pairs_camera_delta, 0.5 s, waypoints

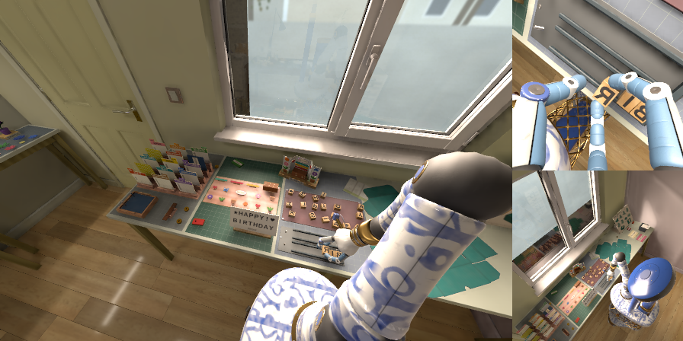R 278 315 690, -43 56 71, 87 46 16, 32, tips 0 -24 146, 21 11 146, -21 11 147. Base. Head 13 45. Camera 1535, 0 -70 -71

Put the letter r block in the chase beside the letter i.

position x=+0 y=+3 z=+3 rotation rx=+0.0 ry=-0.1 rz=-0.1 grip=-15 thumb thumb_x=+0 thumb_y=+0 thumb_z=+0 index index_x=-6 index_y=+0 index_z=-1 middle middle_x=+5 middle_y=+0 middle_z=-1 | base forward=+0 left=+0 turn_left=+0.0
